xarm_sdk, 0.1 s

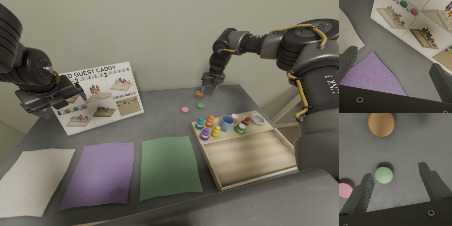R 644 -363 108, 12 -1 -99, -5 -100 0, 68. L 482 285 264, 40 28 -87, 57 -82 0, 110. Base. Head -11 49. Camera 127 -16 554, 65 -13 -75, -20 -98 0
right.set_servo_cartesian([644.4, -363.5, 107.6, 179.8, -6.8, -2.7])
right.set_gripper_position(528)
left.set_servo_cartesian([481.9, 284.8, 263.9, -179.9, -29.2, 34.9])
left.set_gripper_position(850)
base.move(0.0, 0.0, 0.0)
head.move(-11.5, 48.7)

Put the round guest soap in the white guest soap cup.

right.set_servo_cartesian([686.7, -360.3, 94.8, 179.7, -8.2, -6.9])
left.set_servo_cartesian([482.0, 284.9, 263.8, -179.9, -29.1, 34.9])
base.move(0.1, 0.0, 0.0)
